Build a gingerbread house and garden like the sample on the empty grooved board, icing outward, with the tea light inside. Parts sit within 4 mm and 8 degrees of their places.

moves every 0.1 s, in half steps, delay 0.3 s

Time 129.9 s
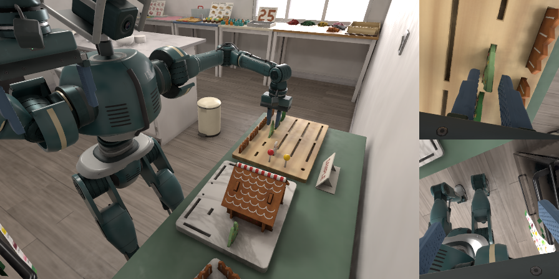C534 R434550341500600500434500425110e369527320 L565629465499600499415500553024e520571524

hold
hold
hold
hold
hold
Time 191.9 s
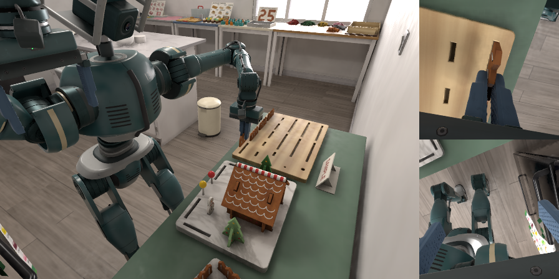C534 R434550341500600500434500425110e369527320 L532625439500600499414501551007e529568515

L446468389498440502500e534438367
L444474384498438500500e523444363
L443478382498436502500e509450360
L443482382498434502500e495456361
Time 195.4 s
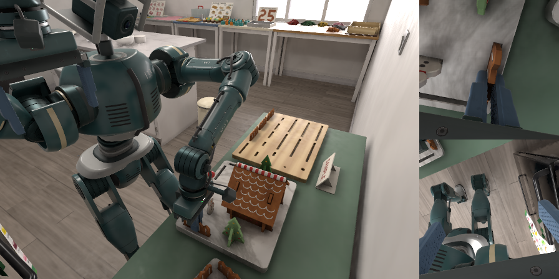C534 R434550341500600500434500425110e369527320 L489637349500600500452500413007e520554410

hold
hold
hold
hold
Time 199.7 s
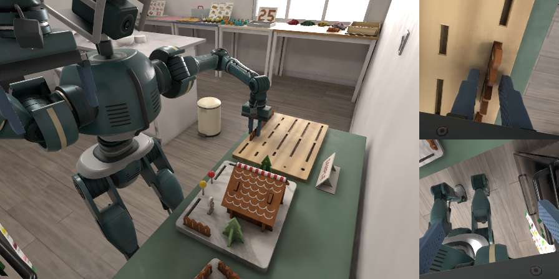C534 R434550341500600500434500425110e369527320 L547638462499600498416500554025e513578530

hold
hold
hold
hold
hold
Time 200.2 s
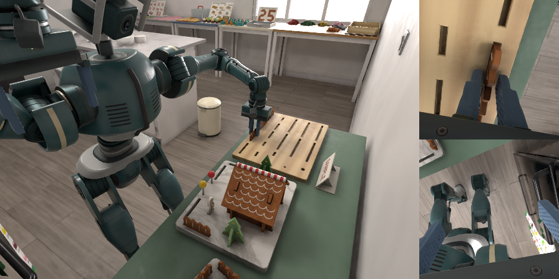C534 R434550341500600500434500425110e369527320 L546638462499600498416500554013e513578530

L500492502
L500474502
L495452493
L488436481502500500500
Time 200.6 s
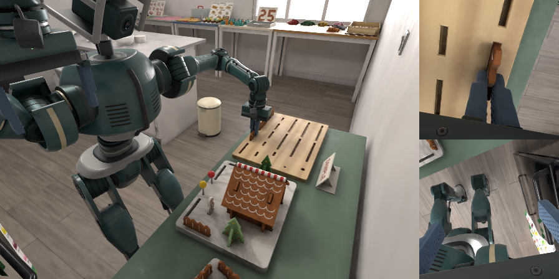C534 R434550341500600500434500425110e369527320 L546638462499600498415500553007e513578530

L475430462
L462432438
L449442421500498500500
L442452412
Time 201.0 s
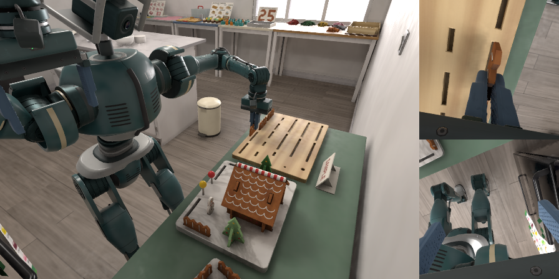C534 R434550341500600500434500425110e369527320 L545628460500600499416500553007e514577529

L440462408
L440468406498498502500
L439472404e555430405
L439472404e546426392
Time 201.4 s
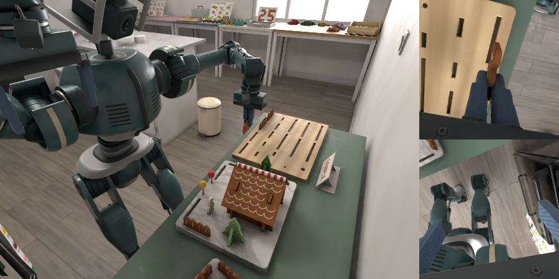C534 R434550341500600500434500425110e369527320 L534616444500600500415500553007e525568520

L439474402e539430385
L439476402498498502500e527438380
L437476402e515442377
L439474402498498502500
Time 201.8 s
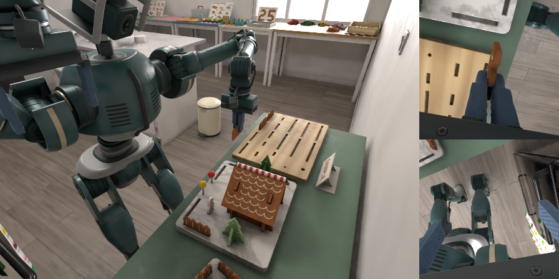C534 R434550341500600500434500425110e369527320 L522610424500600500415500552007e537554500

L439476402498498502500
L439480402
L437486402498498500500e477468381
L437496402e469476383
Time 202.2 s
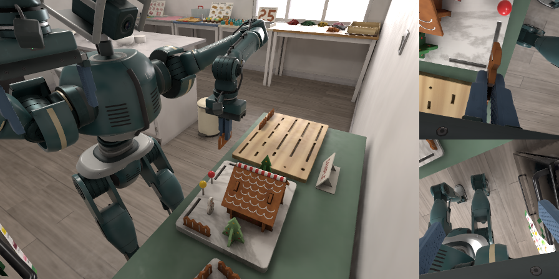C534 R434550341500600500434500425110e369527320 L510604405500600500414500551007e541542475

L439516404500498500500e466490386
L442538408500498502500e466508390
L451562423e471524405
L461586440e477538420
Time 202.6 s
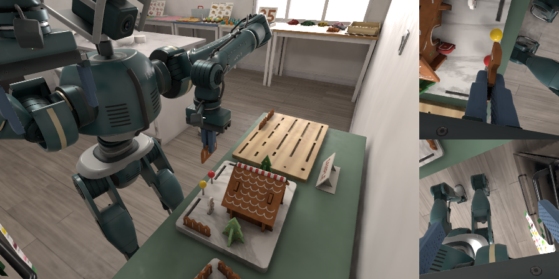C534 R434550341500600500434500425110e369527320 L497602385500600500413500550007e536535450

L474596459e486546438
L486594477e492546457
L495582488e498540474
L499562494
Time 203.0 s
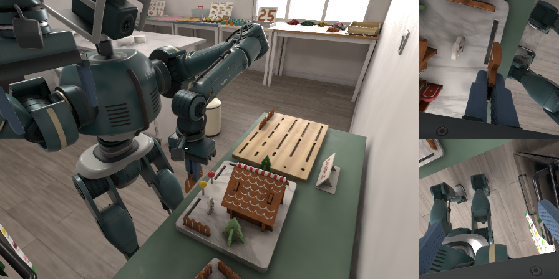C534 R434550341500600500434500425110e369527320 L487616370500600501413499549007e530540429

L500540498
hold
hold
hold
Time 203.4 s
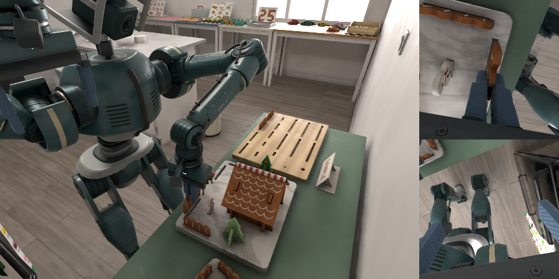C534 R434550341500600500434500425110e369527320 L486631367500600500413500549007e529548422

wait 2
L502500500498498502500
L502502498
L500506498
L500510500
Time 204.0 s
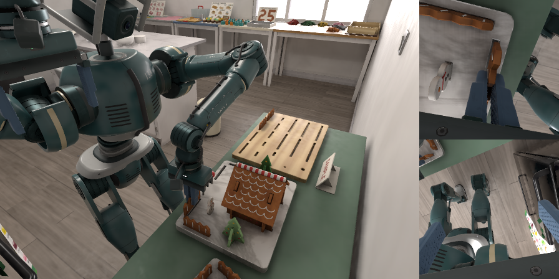C534 R434550341500600500434500425110e369527320 L486633367500600500413500549007e529549421

L500512500
L500512500
L500512500
L500514500
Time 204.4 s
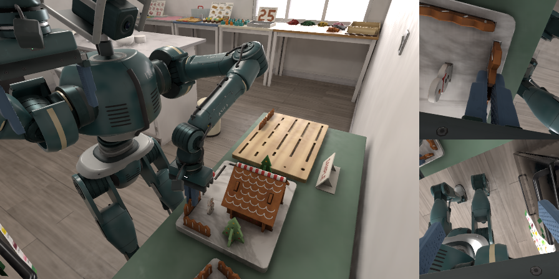C534 R434550341500600500434500425110e369527320 L486634367499600499412500548007e529550421

L500512500
hold
hold
L500502500500500500510
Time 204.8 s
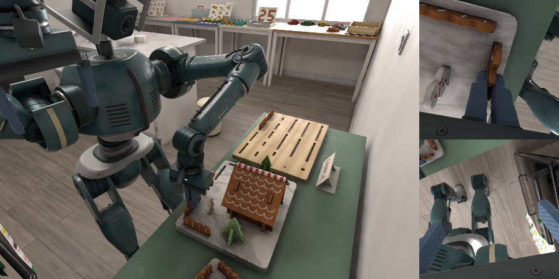C534 R434550341500600500434500425110e369527320 L486636367499600499412499548007e529552421

hold
hold
hold
hold
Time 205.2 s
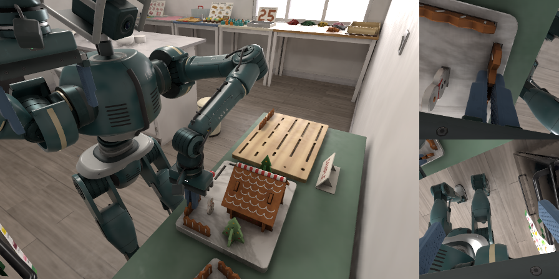C534 R434550341500600500434500425110e369527320 L486637367499600499412500548009e529552420

hold
L500482500500500500508
L502462502
L507444507e506468523
L514438519e511460535
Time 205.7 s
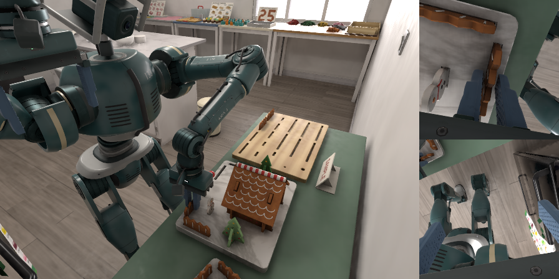C534 R434550341500600500434500425110e369527320 L486637367499600499412500548017e529552421

L532446545e525464561
L550464573e538474586
L560480590e543486602
L562488594500502500500e540492610
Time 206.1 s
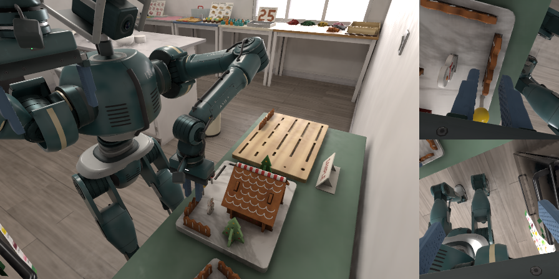C534 R434550341500600500434500425110e369527320 L487627369499600499412500548025e530546425

L560494594e534500614
L560496592e525506617
L562498594502502500500e517514622
L562500594e509520625
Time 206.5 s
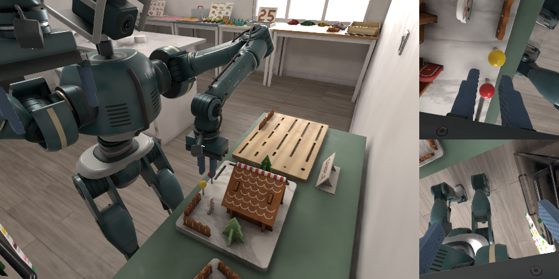C534 R434550341500600500434500425110e369527320 L498621386499600498413500549025e538542445

L562502594e498526626
L564502594
L564500594502502498500
L564500594
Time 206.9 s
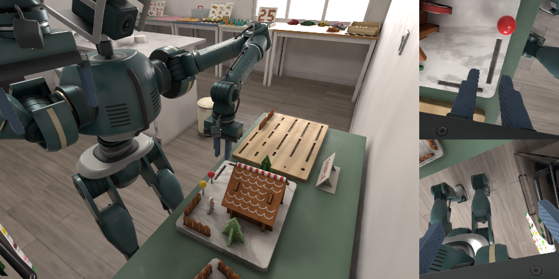C534 R434550341500600500434500425110e369527320 L511621405498600498413500550025e542545471

L562502594
L562502592
L564500594502502498500
L564500594
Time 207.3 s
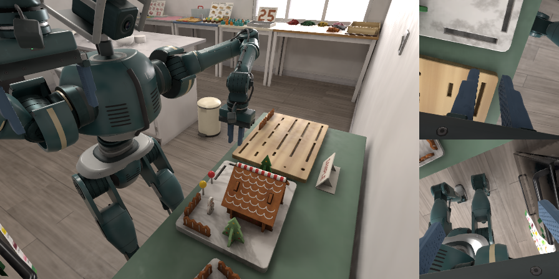C534 R434550341500600500434500425110e369527320 L523621425499600498414500551025e538554498

L563500596
L563502596
L564502594502502500500
L564504594
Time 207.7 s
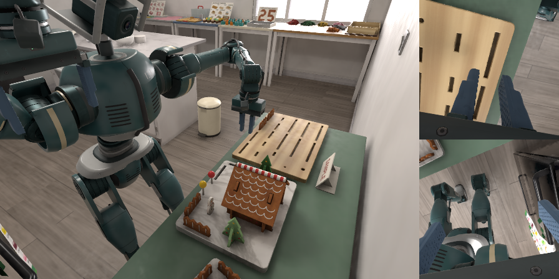C534 R434550341500600500434500425110e369527320 L535621444499600498415500552025e526568519

L563506596
L562510594e462530521
L555516583502500498500e471526513
L546522570
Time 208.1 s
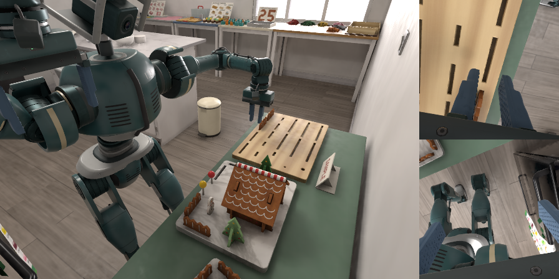C534 R434550341500600500434500425110e369527320 L548622463498600497415500553025e513578529

L530530545
L514534521
L505524507
hold
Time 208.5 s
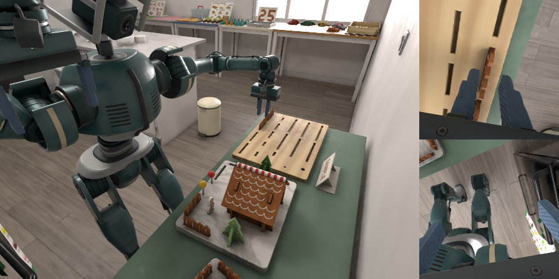C534 R434550341500600500434500425110e369527320 L558625480499600497415500553025e506584533

hold
hold
L500528500502502500500
L500554500
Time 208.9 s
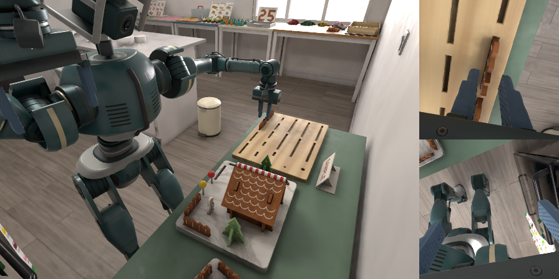C534 R434550341500600500434500425110e369527320 L560630483499600498415500553025e505584533

L500548500
L500524500
Le498508500
L500502500
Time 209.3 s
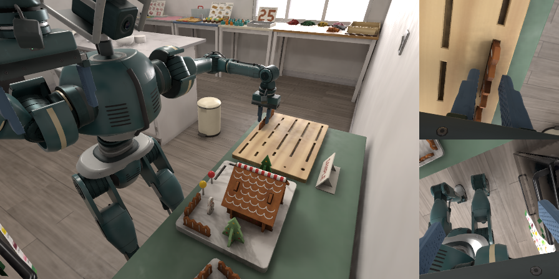C534 R434550341500600500434500425110e369527320 L560637483499600499416499554025e505583533

hold
hold
L500500500500500500476
hold
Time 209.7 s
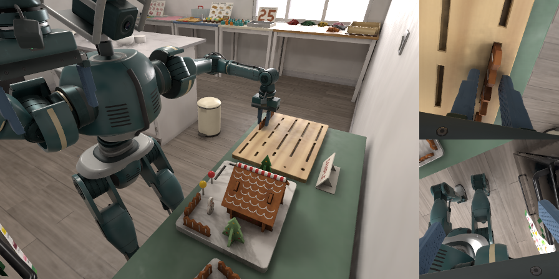C534 R434550341500600500434500425110e369527320 L560638483499600499416500553025e505584533

hold
hold
hold
hold
L500492500
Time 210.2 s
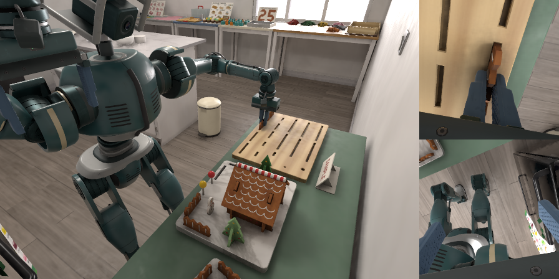C534 R434550341500600500434500425110e369527320 L560638483499600499416500554007e505584533

L502476500
L497464490
L487460469500498500500
L473464443500488500500
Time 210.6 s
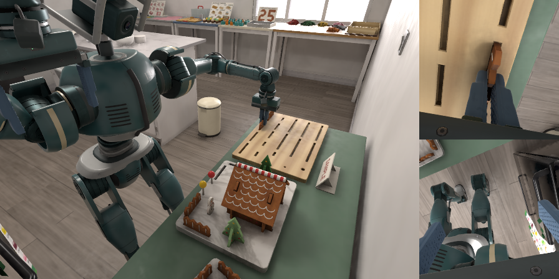C534 R434550341500600500434500425110e369527320 L560637483499600499416500553007e505584533

L463472422500472500500
L460482414498454500500
L460488416498442500500
L461492422498436500500
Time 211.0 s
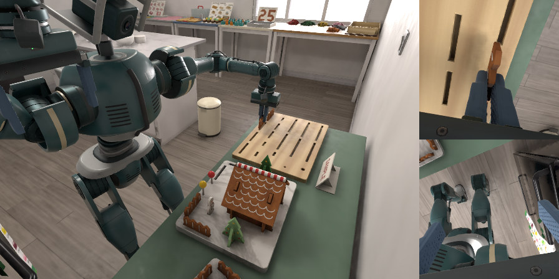C534 R434550341500600500434500425110e369527320 L557630475499600499412500548007e508582532

L463494422498434500500
L461496424498432502500
L461498424498432502500
L461498422498432500500
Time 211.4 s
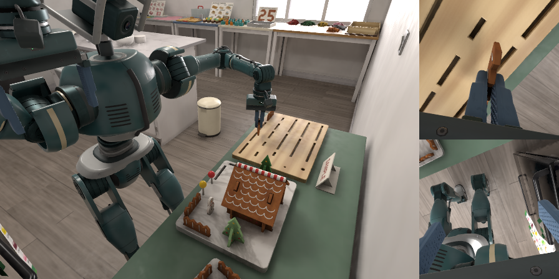C534 R434550341500600500434500425110e369527320 L549627458500600499400500509007e516576527

L461498422500434500500
L459498424500434502500e551456428
L459498424498432502500e545454424
L459500420498434500500
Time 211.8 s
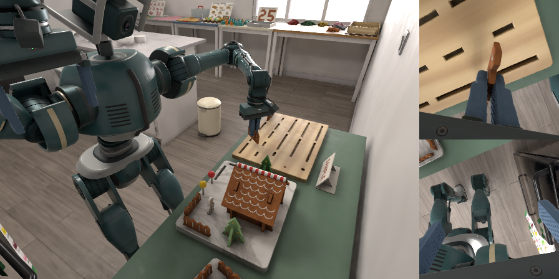C534 R434550341500600500434500425110e369527320 L541627442500600499408500462007e527568518

L458504416500438500500
L458508416500450502500
L461514424498468502500
L473524445498484502500e516490431
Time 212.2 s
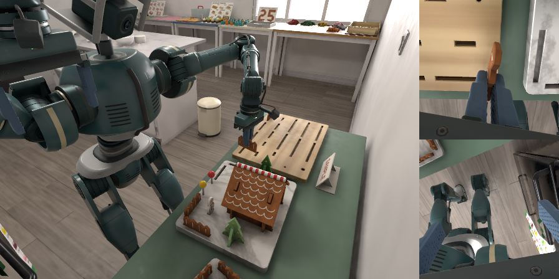C534 R434550341500600500434500425110e369527320 L532626426500600500435500424007e537559501

L487532471
L497528490
L500514500
hold
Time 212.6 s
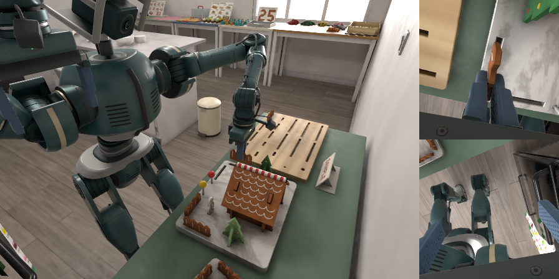C534 R434550341500600500434500425110e369527320 L526630412499600500452500412007e543555482

L500500500
hold
L500502500500500498500
L500504502502502496500
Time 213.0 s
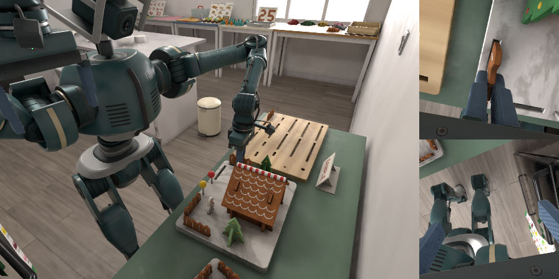C534 R434550341500600500434500425110e369527320 L525633412499600500452499412007e544556480

L500508502
L502510500
L502512500
L500512500
L500512500
